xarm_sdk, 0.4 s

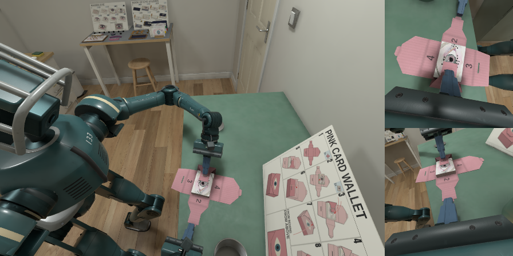R 459 -54 15, 4 87 -49, 100 -5 0, 0. L 472 158 36, -3 -54 -84, -100 6 -1, 0. Base. Camera 545 -242 680, -19 69 -70, 97 22 -6
right.set_servo_cartesian([458.8, -54.2, 14.6, -179.5, -60.5, 87.0])
right.set_gripper_position(0)
left.set_servo_cartesian([471.8, 158.0, 36.4, -179.6, -33.0, -93.8])
left.set_gripper_position(0)
base.move(0.0, 0.0, 0.0)

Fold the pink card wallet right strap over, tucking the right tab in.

right.set_servo_cartesian([458.8, -54.1, 12.6, -179.2, -60.2, 86.7])
right.set_gripper_position(1)
left.set_servo_cartesian([471.7, 153.6, 35.4, -179.6, -33.0, -93.7])
left.set_gripper_position(3)
base.move(0.0, -0.1, 0.0)
